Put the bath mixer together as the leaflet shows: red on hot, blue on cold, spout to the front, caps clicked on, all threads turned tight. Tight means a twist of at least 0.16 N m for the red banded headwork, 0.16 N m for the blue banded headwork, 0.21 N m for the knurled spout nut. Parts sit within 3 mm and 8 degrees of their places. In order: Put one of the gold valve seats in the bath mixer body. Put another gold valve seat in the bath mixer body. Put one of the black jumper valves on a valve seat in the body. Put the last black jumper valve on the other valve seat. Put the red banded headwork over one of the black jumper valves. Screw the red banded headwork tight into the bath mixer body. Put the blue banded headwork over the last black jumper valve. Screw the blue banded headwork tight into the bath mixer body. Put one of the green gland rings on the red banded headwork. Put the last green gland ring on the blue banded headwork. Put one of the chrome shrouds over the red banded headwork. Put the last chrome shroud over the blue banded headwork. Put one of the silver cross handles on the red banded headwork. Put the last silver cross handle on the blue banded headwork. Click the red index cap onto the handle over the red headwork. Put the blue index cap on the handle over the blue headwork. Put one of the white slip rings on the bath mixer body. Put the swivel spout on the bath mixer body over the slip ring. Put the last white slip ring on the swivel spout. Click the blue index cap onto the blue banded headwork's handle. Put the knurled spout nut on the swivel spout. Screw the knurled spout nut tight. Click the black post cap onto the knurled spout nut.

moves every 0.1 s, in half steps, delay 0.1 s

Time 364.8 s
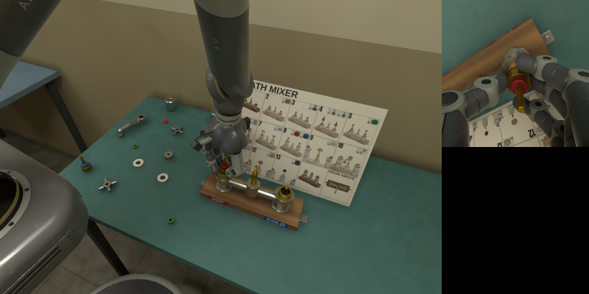C544 R506635368499600501456499590024t500480674i530508673m500527679r470508673e487482318

R496498505500606500500
R495498507498608499500
R497498507498608499500
R499498508498608499500e471494534
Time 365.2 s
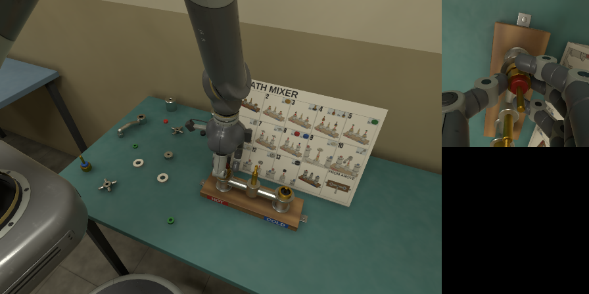C544 R505635368500600501545499589024t500480674i530508673m500527679r470508673e479479328

R500498506498608499500t500524490i500499500m500475492r500499500
R501498507500608500500
R501498507500606500500
R504500506500606500500
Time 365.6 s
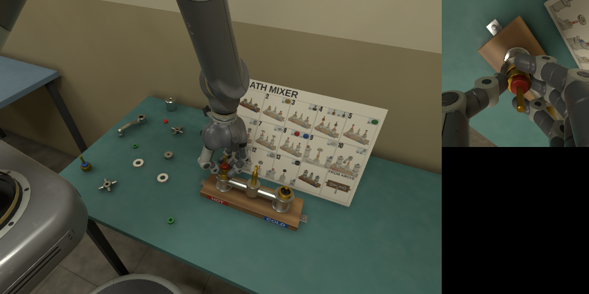C544 R504635368501600500596499527024t500480675i530507673m500528679r470507673e473478335

R504500506500608500500
R505500504500608500500
R507500503500608500500
R506500500500608500500
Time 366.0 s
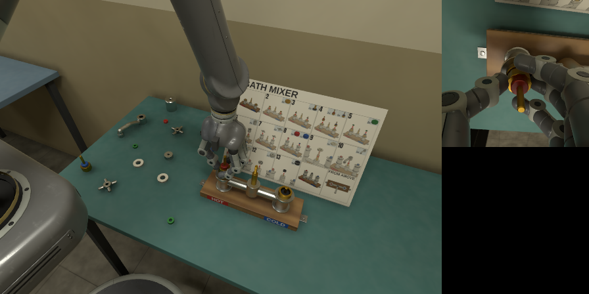C544 R504635369501600499585499447024t500480675i530507673m500528679r470507673e466478343

R506500500500608500500
R507500499500610500500e477508530
R506500496500610500500t500522490
R508500497500610500500
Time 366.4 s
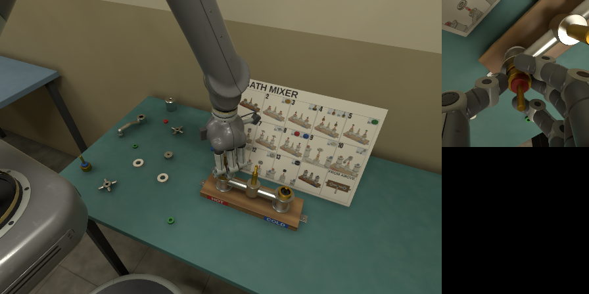C544 R504635370500600499519499402024t500480675i530507673m500527679r470507673e460480350

R512498496500610500500
R509500495500606500500
R509500493499588497500i500501500r500501500
R511498489499568497500t500520491i500503501r500501501
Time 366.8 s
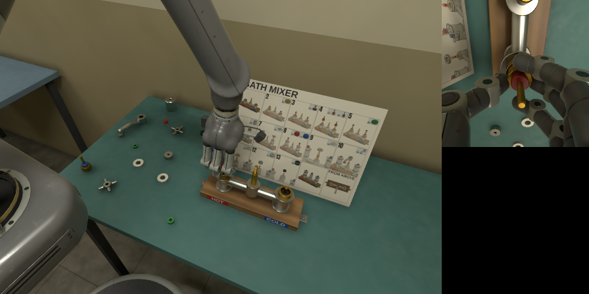C544 R505635371499600499447499415024t500481675i530505672m500528679r470507673e454483358

R504500489500540500500m500474491r500502501
Rt500519492m500475491
hold
hold
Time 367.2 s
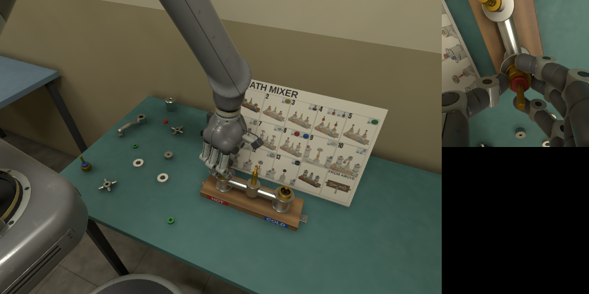C544 R505635370499600499434499425024t500480675i530508673m500528680r470509674e452484359

R501500492t500510496m500487496
Rt500501500m500500501
Rt500499500i500502500m500501500r500501500
Rt500498500i500503500m500503500r500503500
Rt500497499i500504500m500504499r500504500
Rt500493499i500512502m500507499r500513502
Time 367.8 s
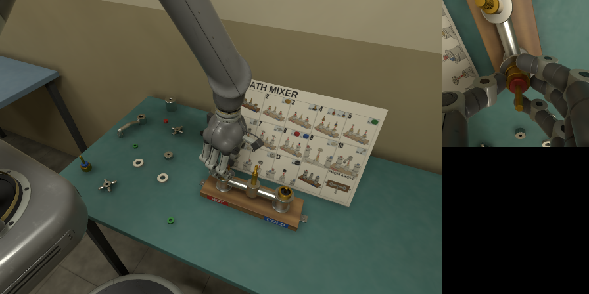C544 R505635369499600499433499425031t500476676i530511673m500531680r470511674e453484359

Rt500491500i500516503m500503499r500516503
Rt500490500i500515503m500499499r500515503
Rt500495500i500510502m500496499r500510502
Ri500506502r500505502
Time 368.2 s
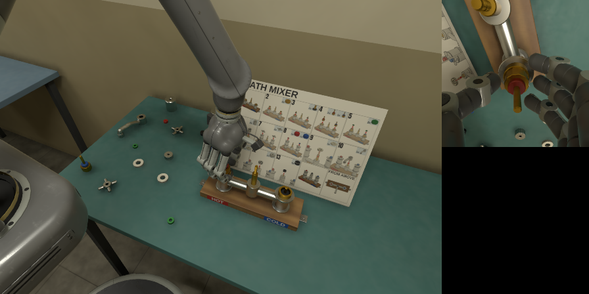C544 R505635369499600499433499426042t500468675i530525676m500533679r470526677e453484359

Rt500501500r500503501
hold
hold
R500488500
R500476500
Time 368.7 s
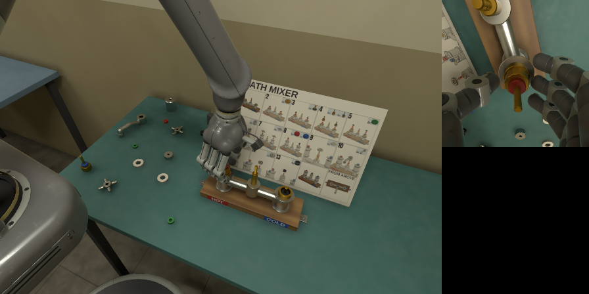C544 R505635369499600499433499426040t500468675i530529678m500531678r470530678e453484359

R498464499e485478483
R497460501e482474480
R488464504500494500500
R472474510500484500500t500498500i500502500m500501500r500502500
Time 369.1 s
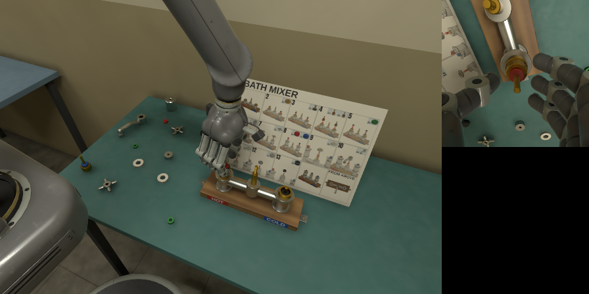C544 R505627369499600500434499425039t500468675i530529678m500531678r470530678e449479356

R451482515500472500500
R434488519500462500500
R422494518498456499500
R414500515498452499500
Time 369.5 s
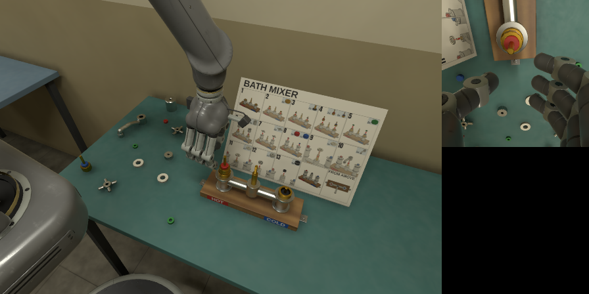C544 R490623373500600499458499409042t500466675i530531678m500531678r470531678e440472351

R410504513499452502500
R412506510499452502500
R413508508500450500500
R413508508502450501500
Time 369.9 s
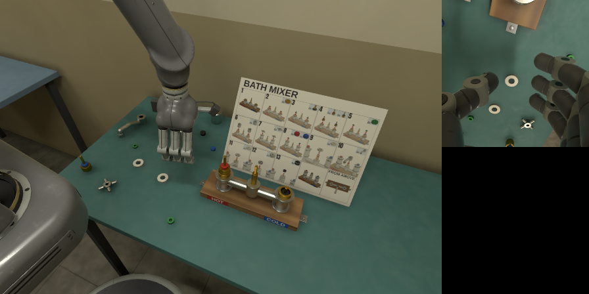C544 R473624376500600499490499401042t500466675i530531678m500532678r470532678e434469349

R411508507502450501500
R412510505500450500500
R412512505499452502500
R413512506499452502500
